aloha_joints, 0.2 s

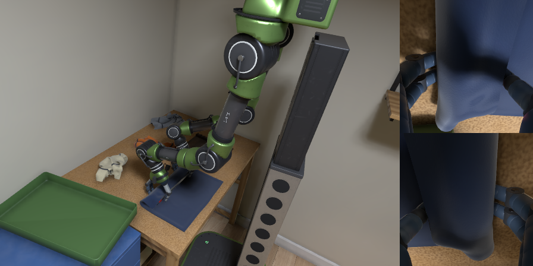R joints -25 3 70 21 -106 33, 347 -54 22, 0 0 -100, 99 -14 0, 61, tips 0 -44 145, 12 34 147, -12 34 147. L joints -13 3 70 3 -112 5, 374 149 21, 0 0 -100, -99 14 0, 62, tips 0 42 146, 12 -38 147, -12 -38 147. Torso joints 816. Base. Camera -34 956 939, 25 -81 -52, -92 -37 13
[-0.221, 0.049, 1.215, 0.058, -1.955, 0.087, 0.49, 0.000, 0.042, 0.146, 0.012, -0.038, 0.147, -0.012, -0.038, 0.147, -0.439, 0.045, 1.219, 0.372, -1.856, 0.572, 0.48, 0.000, -0.044, 0.145, 0.012, 0.034, 0.147, -0.012, 0.034, 0.147, 0.816, 0.000, 0.000, 0.000]

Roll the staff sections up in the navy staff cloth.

[-0.224, 0.041, 1.230, 0.060, -1.962, 0.090, 0.58, 0.000, 0.045, 0.146, 0.012, -0.045, 0.147, -0.012, -0.045, 0.147, -0.441, 0.039, 1.232, 0.374, -1.862, 0.576, 0.59, 0.000, -0.047, 0.145, 0.012, 0.045, 0.147, -0.012, 0.045, 0.147, 0.816, 0.000, 0.000, 0.000]
